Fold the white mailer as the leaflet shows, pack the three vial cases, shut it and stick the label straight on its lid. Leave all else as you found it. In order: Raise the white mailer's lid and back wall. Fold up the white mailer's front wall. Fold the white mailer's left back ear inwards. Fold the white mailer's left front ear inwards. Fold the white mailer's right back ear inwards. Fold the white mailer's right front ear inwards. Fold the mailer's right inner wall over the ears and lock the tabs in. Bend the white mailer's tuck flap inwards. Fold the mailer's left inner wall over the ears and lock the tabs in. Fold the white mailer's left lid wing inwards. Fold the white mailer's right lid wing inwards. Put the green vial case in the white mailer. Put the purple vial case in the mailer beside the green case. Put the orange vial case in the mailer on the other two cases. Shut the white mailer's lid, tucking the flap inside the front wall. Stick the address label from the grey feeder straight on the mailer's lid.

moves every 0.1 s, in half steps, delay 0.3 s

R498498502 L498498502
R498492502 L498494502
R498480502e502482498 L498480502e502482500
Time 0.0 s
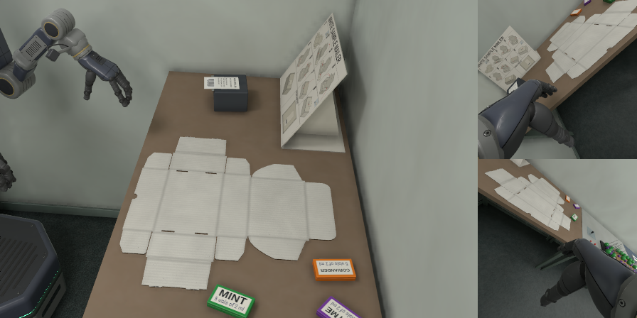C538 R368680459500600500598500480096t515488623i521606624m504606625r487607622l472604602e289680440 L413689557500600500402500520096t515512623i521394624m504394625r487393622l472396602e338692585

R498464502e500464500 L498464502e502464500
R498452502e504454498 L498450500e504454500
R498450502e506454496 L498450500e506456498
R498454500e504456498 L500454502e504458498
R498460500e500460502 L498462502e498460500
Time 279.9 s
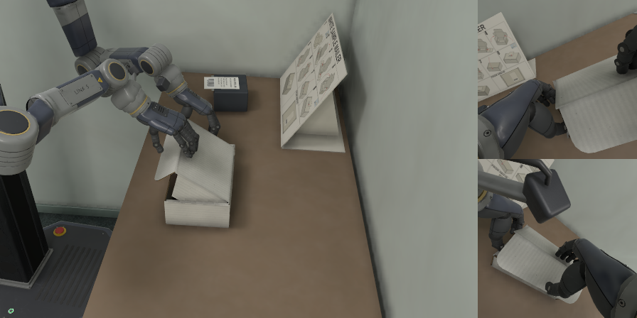C538 R469684493518598499598482495062t515509624i521586625m504587625r488586622l472588609e406628422 L481699526499596473400498497050t515485624i521421625m505421625r488421622l472419609e400679587

R506516502498500474500
R514518501499500482500 Lt498496500
R522518501 Lt498496500
R530518498500500504500t500501501i500499501m500501501
R534516498501500512500t500502501i500500501 Li500499500
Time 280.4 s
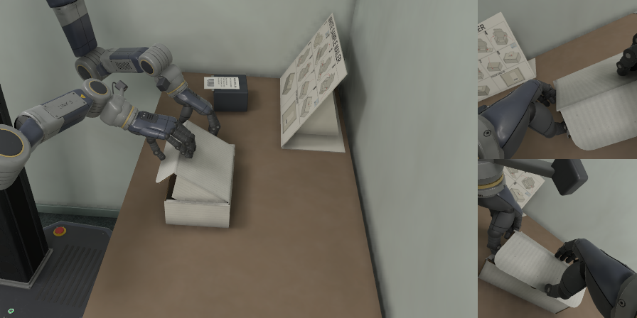C538 R470687493539592498592460495061t515507624i521583625m504585625r488586622l472588609e400638422 L481699526499596473400498496049t515485624i521421626m505421625r488421622l472419609e400679587

R532514498501500514500m500501500 Li500501500
R522510499501500510500t500504500
Rm500499499r500494500l500494500
Rt500507500i500497500m500498500
Ri500497499
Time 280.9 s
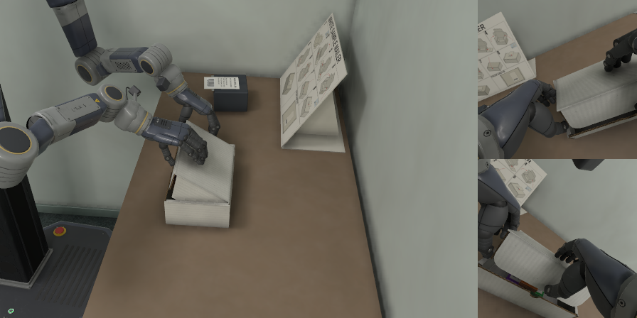C538 R477690493532595498595468495064t515506625i521584626m504586625r488586622l472588609e404636424 L481699526499596473400498496049t515485625i521421626m505421625r488421622l472419609e400679587

Ri500496499m500498500r500498500
R498510502500500504500t500506500m500497500r500497500l500499500e504496502
R492520502500500508500t500507500i500496500r500499500l500498500e504496502 Li500501500
R484522503501500512500t500506500r500499500e502498500
R476522503501500514500t500503500i500498500r500499500e502498500 Li499502500
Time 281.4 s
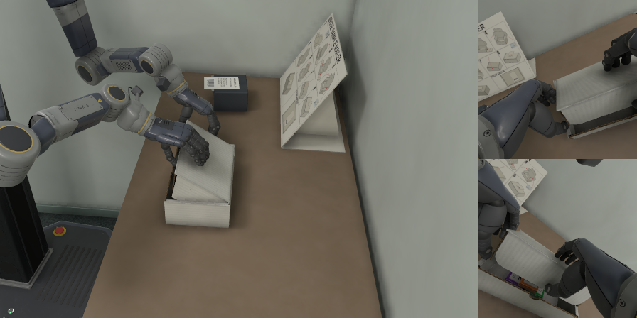C538 R477691493530595498595470495059t515509625i521583625m504584625r488580622l472582609e404636424 L481699526499596473400498496049t515485625i521421626m505421625r488421622l472419609e400679587

R472524504501500514500t500501500i500499500m500497500
R472528502501500512500m500497500 Lt498496499
R478528501501500510500t500496500i500504500m500500499r500507500l500508500
R484526503500500508500i500504500r500507500
R492518502t500497500i500503500
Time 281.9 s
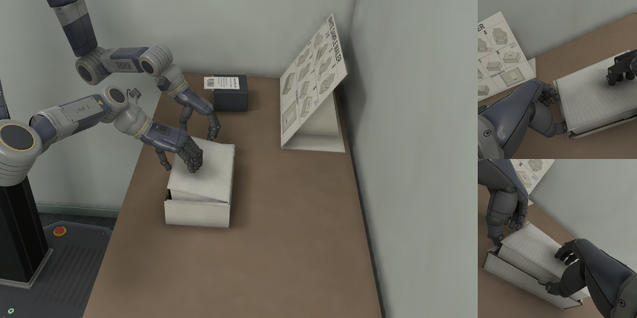C538 R471697493521598499598479495057t515512625i521582625m504585626r488579622l472580609e404636424 L481699526498596473400497497049t515485625i521421625m505421625r488421622l472419609e401679587

Rm500499500l501501500
Lt499496500
Rm500498501 Li500502500
R500504500
R500510498
R500510498 Lt499496500
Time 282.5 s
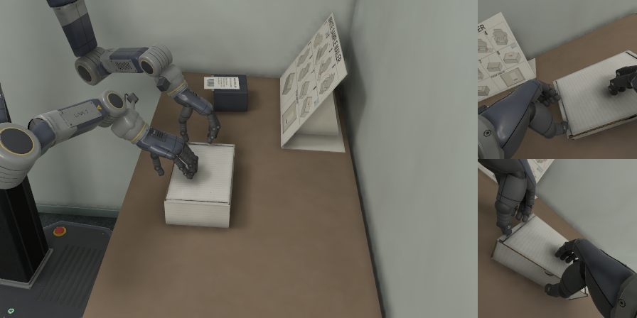C538 R469701493518598499598482495063t515508625i521585625m504587625r488586622l473588609e403637424 L481699526499596473400498497049t514485624i521421625m505421625r488421622l472419609e400679587

R498510498m500498501
hold
R500508500500500504500m500497501
L496524500i499503500
Rm500496501
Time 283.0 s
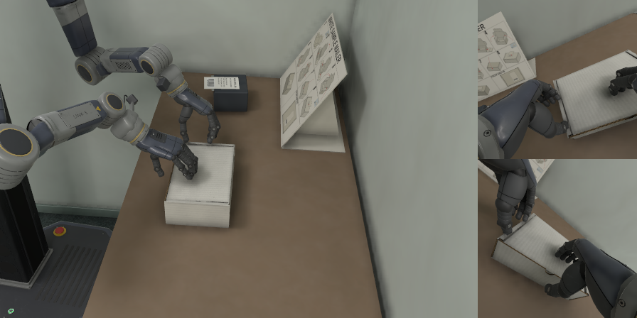C538 R469701493519598499598481495063t515508625i521585625m504587625r488586622l473588609e403638424 L481699526499596473400498497048t515484624i521421625m505421625r488421622l472419609e400679587

Re490516503
Re468542506 Li499504501
Rm500496501e455562513
Re449568519
Rm499495501e449566525 L492526500t500497500
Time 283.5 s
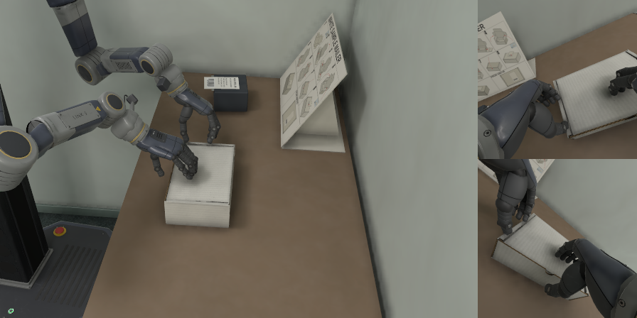C538 R469701493519598499598481495063t515508625i521585625m504586625r488586622l473588609e400642425 L481699526499596473400498497048t515485624i521422625m505421625r488421622l472419609e400679587

Re450564531
Re450562537
Re451558543
Rm500495500e453554549 Li499503499
Re455552555
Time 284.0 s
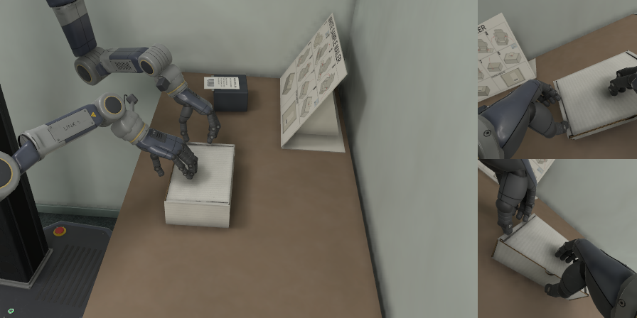C538 R469701493519598499598481496063t515508625i521585625m503586626r488586622l473588609e386659432 L481699526500596473400499497048t515484624i521422626m505421625r488421622l472419609e400679587

Rm501494500e457548559
R498494494500500504500t500506500i500492500m501491500r500493500l500494500e469532544 Lt500495500i499506500m499505500r500505500l500506500
R491462485500496506500t500511500i500488500m501487500r500488500l500489500e492506506 L494524500i500505500
R498442468498488506500t500511500i500488500m500488500r500488500l500490499e514478465 L494514502m500505500r500505500
R517450445498478508500t500510500i500488500m500488500r500488500l500491499 L492496508m500505500r500505500l500505500
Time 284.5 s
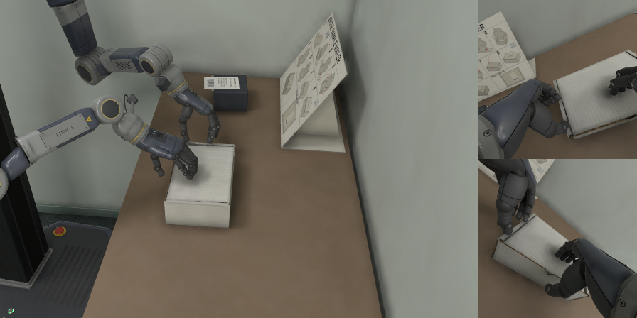C538 R468701493518598499598482496059t515509625i521584625m504583626r488585622l473586610e375672445 L481699526499596473400498497047t515484624i521422625m504422625r487422622l472420609e400679587

R530464430499470510500t500510500i500489500m500495500r500489500l500489500 L495472518t500496500
R531468424497468510500t500510500i500495500m500494500r500494500l500495500 L498446534t500496500i500505500m500503500r500503500
R530468426499468510500t500505500i500496500m500496500r500496500l500495500 L495438552500500498500i500504500
R530470428499468510500t500501500i500499500m500499500l500498500 L492446571504498492500t501489498i500505499m500503499
R530470428499468510500t500505498i500496499m500498499 L485462581505498484500t500499500i500502500m500501500
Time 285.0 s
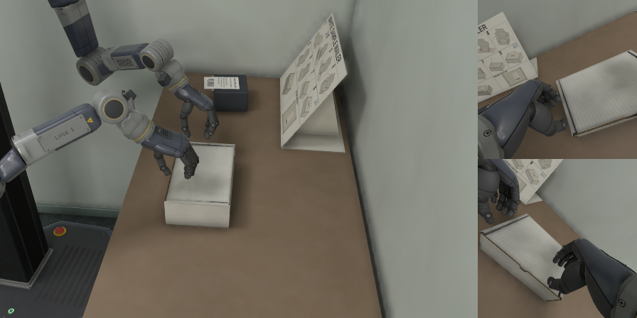C538 R473689478510600500598491517027t515525625i521566625m504568626r488566622l473569609e380660430 L481693530497597474400496497035t515478624i521427625m504430625r488430622l472428609e401679587

R532470430499468510500t500502500i500499500m500499500 L477482588509498477500t500493499i500503500m500502500
R525476444498474508500 L473496592510496471500t499504501i500500501m500499501
R510488473 L471502592510494469500
R500498496 L469502592510496469500
L469502592510496469500
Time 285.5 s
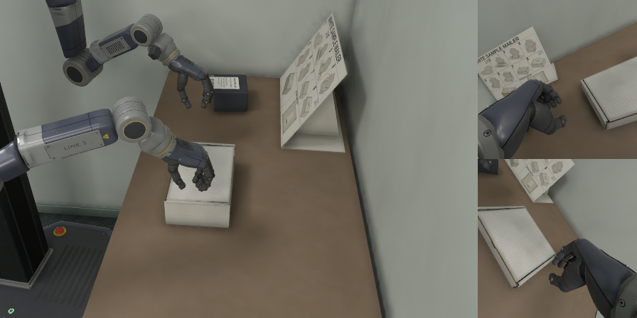C538 R482681459500600500590500544020t515529624i521564625m504565625r488565622l473567609e387644419 L477685552514597480401514495025t515471624i521432625m504432625r488430622l472428609e383682587

R498500502500500500500 L471504590512496469500
L473504590512496469500
L473504592510496469500
L471504592510496469500
L473504586510494471500
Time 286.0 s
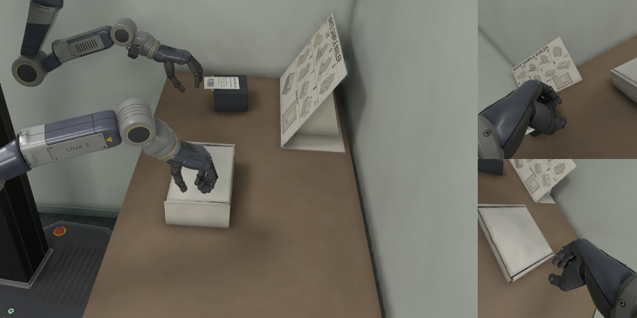C538 R482681458500600500589500545020t515529625i521564625m504564626r488565622l473567609e388643419 L470685580545589491411545494030t515476624i521431626m504431626r488430622l472428609e352675575

L478504573509494475500
L482506561507496480500
L485506551507498482500
L490512533503498486500
L499518522501498488500
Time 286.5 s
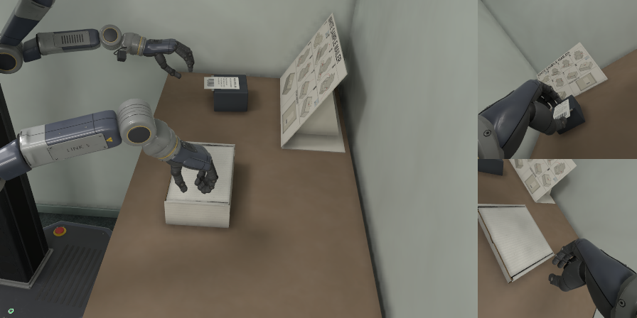C538 R482681458500600500589500545020t515529625i521564625m504564626r488565622l473567609e388643419 L465685599563577499423563495030t515476624i521431626m504431626r488430622l472428609e336666585

L505520520503496490500e518458629
L505518516503498490500e528470591
L503516512501498490500e526478565
L503514510501500490500e525486545
L507522510501500488500
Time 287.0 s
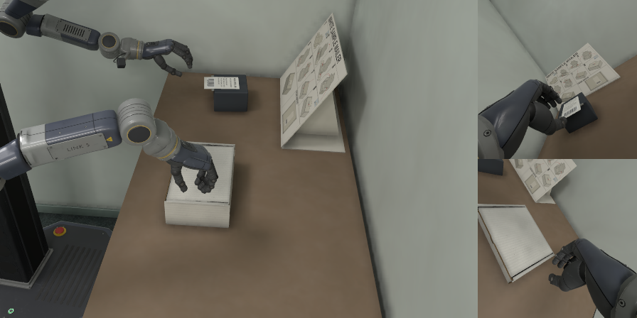C538 R482681458500600500589500545020t515529625i521564625m504564626r488565622l473567609e388643419 L465690606571570503430571496030t515476624i521431626m504431626r488430622l472428609e336655620

L519550509503500482500
L528568502503500480500
L520546499501500486500
L506514500
hold
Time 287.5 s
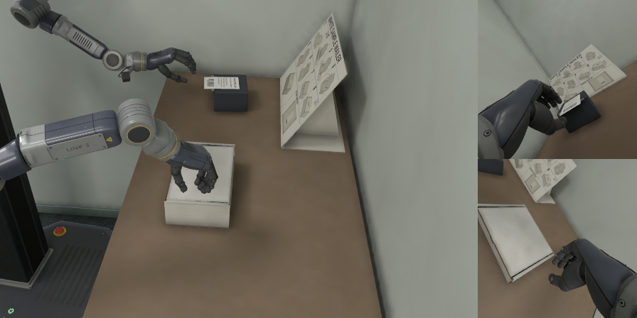C538 R482681458500600500589500545020t515529625i521564625m504564626r488565622l473567609e388643419 L470701608581558504442581497030t515476624i521431626m504431626r488430622l472428609e348656629

L496498498
hold
hold
hold
R500498500 L498500498
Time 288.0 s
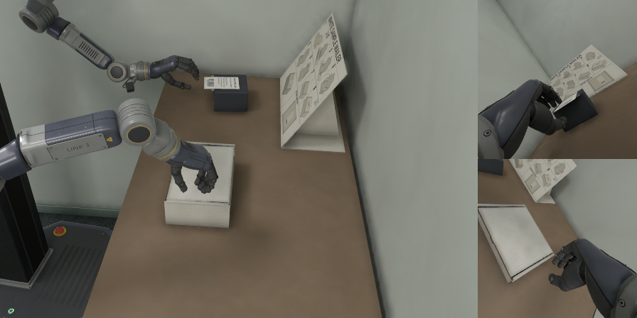C538 R482681458500600500589500545020t515529625i521564625m504564626r488565622l473567609e388643419 L471702608582557505443582497030t515476624i521431626m504431626r488430622l472428609e350658629

R498498498
L498498500
hold
hold
L516498501
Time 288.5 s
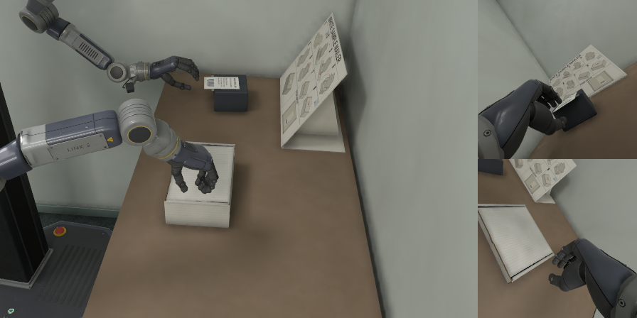C538 R482681458500600500589500545020t515529625i521564625m504564626r488565622l473567609e388643419 L471702608582557505443582497030t515476624i521431626m504431626r488430622l472428609e349658629

L544498503
L554500503e540526494
L544500501e534520496
L526500502
hold
L498498500
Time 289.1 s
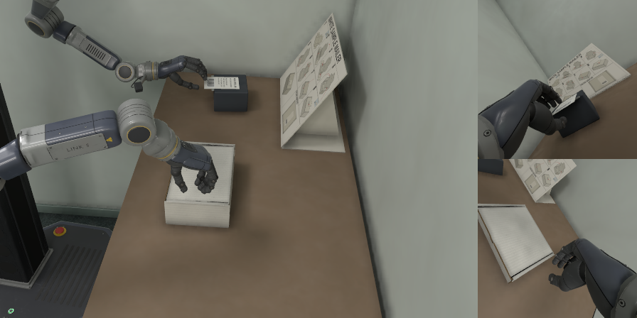C538 R482681458500600500589501545020t515529625i521564625m504564626r488565622l473567609e388643419 L480702608582557504443582497030t515476624i521431626m504431626r488430622l472428609e356663627

hold
Lt500499500i500502500m500502500r500501500l500501500
Lt500495500i500506500m500506500r500505500l500505500
hold
Lt500495500i500506500m500506500r500505500l501505500
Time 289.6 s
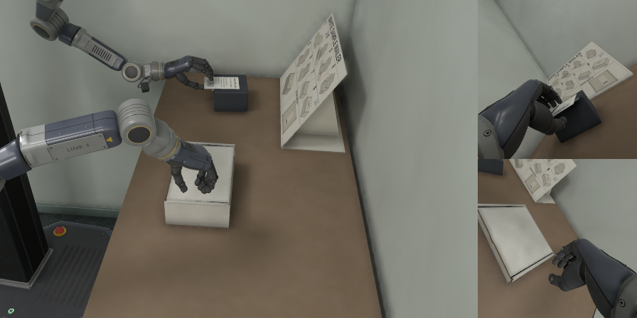C538 R482681458500600500589500545020t515529625i521564625m504564626r488565622l473567609e388643419 L482702609582557505443582497029t515476624i521431626m504431626r488430622l472429609e357663627

Lt500496500i500506500m500506500r500505500l501505500
Lt500496500i500506500m500506500r500505500l500505500
Lt500496500i500506500m500506500r500505500l500505500
Lt500496500i500507499m500506499r500505500l500505500
Lt500496500i500507499m500506499r500505500l500505500
